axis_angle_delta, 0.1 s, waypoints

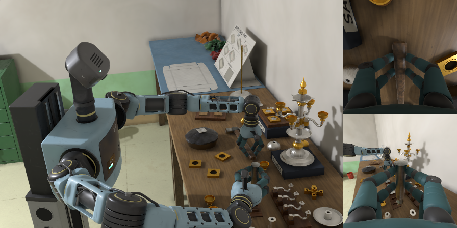R 576 -64 234, 26 97 0, 97 -26 2, 15, tips 18 -14 131, 19 17 130, -19 16 131, -19 -14 130. L 579 418 20, -1 3 -100, -96 -27 0, 19, tips 18 17 130, 19 -18 130, -19 -16 130, -19 18 130. Base. Camera 522 -1107 967, -16 88 -45, 99 14 -6

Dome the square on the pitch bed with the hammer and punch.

right position: 0.0 0.1 0.1; rotation: 0.87 -0.47 -0.12 0.1; gripper: 0.1; thumb: 0.0 2.8 -1.6; index: 0.0 -4.3 -3.1; middle: 0.1 -4.4 -3.4; ring: 0.1 4.1 -3.1
left position: 0.1 0.0 0.2; rotation: -0.55 -0.84 0.00 0.7; gripper: 0.4; thumb: 0.0 -3.0 -1.6; index: 0.0 4.7 -3.7; middle: 0.0 4.5 -3.7; ring: 0.0 -4.7 -4.1
base: 0.0 -0.1 0.0
